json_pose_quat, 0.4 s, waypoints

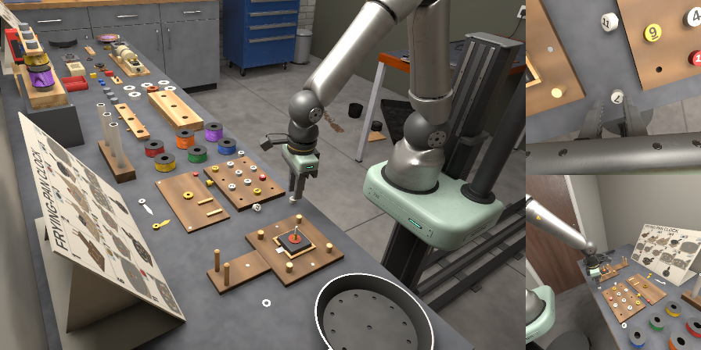R 421 -66 48, 0 1 -100, -25 -97 -1, 24. Camera 915 482 600, -48 -67 -57, -84 54 6
{"arm": {"position": [0.421, -0.066, 0.048], "rotation": [0.005, -0.992, 0.126, 0.000], "gripper": 0.024}}

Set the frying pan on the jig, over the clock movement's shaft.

{"arm": {"position": [0.484, 0.081, 0.062], "rotation": [0.169, -0.985, 0.017, -0.003], "gripper": 0.018}}
